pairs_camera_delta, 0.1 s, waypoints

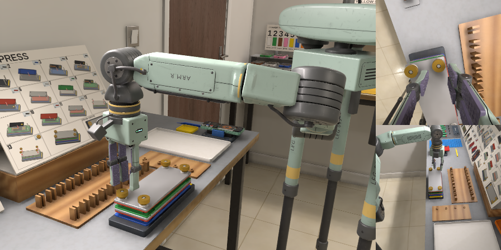R -133 116 777, -3 95 31, -77 -22 60, 35. Base. Camera 1306, 3 -95 -31

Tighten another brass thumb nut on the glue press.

position x=-9 y=+11 z=-5 rotation rx=+0.7 ry=-26.3 rz=-8.0 | base forward=+0 left=+0 turn_left=+0.0
